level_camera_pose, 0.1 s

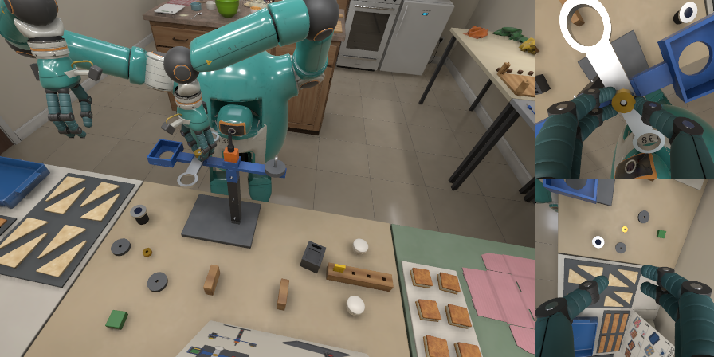R -409 377 501, 2 98 -21, 8 -22 -97, 38, tips 0 -28 145, 12 27 147, -12 27 147. L -166 484 549, 1 100 0, -77 0 64, 17, tips 0 18 145, 12 -18 147, -12 -15 146. Base. Camera 805, 3 73 68, 100 -4 0
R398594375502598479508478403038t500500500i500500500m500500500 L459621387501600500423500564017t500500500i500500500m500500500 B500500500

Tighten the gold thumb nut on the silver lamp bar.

R398594375502598479508478403039t500500501 L458621387500600501465499594002t500483493i500516495m500511496
